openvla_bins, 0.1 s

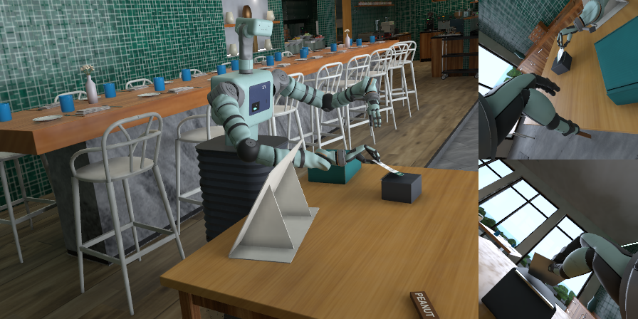R 516 5 1750, 86 50 -11, 43 -82 -37, 0, tips 13 33 104, 17 41 105, 3 43 105. L 605 -156 2095, 10 99 13, -2 -13 99, 70, tips 13 2 104, 18 -81 106, 4 -81 105. Base. Camera 642, -10 -96 -26

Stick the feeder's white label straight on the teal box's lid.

128 128 128 128 128 128 0 128 128 128 128 128 128 128 128 128 128 128 128 128 128 128 221 128 128 128 128 128 128 128 128 128 128 128 128
